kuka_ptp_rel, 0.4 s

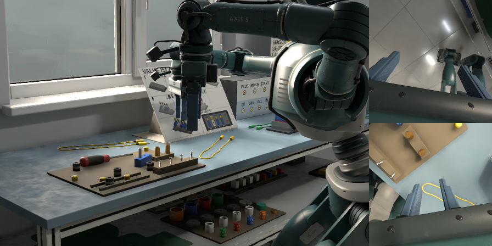R joints 85 57 -76 110 -89 101 26, 426 -254 142, -1 0 -100, 45 -89 0, 34. L joints -5 115 20 114 119 -92 31, 348 370 259, 0 0 -100, 0 -100 0, 110. Torso joints 303. Base. Camera 287 1441 475, 7 -98 -21, -100 -8 1

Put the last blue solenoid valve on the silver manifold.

R: PTP_REL {A1 1.00, A2 -20.92, A3 -2.09, A4 -20.17, A5 -4.07, A6 -0.95, A7 -27.87}
L: PTP_REL {A1 -0.01, A2 0.05, A3 0.04, A4 0.02, A5 0.04, A6 0.00, A7 0.04}
